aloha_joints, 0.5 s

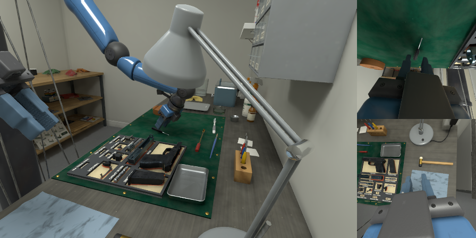R joints 27 -6 131 25 -92 -32, 468 -306 241, 62 15 -77, 24 -97 0, 27. L joints -3 32 44 -13 -109 -23, 487 242 43, -52 24 -82, -43 -91 0, 30. Torso joints 845. Base. Camera 765 -539 374, -23 91 -34, 96 26 5
[-0.053, 0.560, 0.769, -0.228, -1.894, -0.396, 0.32, 0.465, -0.112, 2.291, 0.430, -1.609, -0.561, 0.29, 0.845, 0.000, 0.000, 0.000]

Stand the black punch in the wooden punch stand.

[-0.053, 0.591, 0.630, -0.228, -1.788, -0.382, 0.32, 0.465, -0.112, 2.292, 0.431, -1.609, -0.561, 0.29, 0.845, 0.000, 0.000, 0.000]
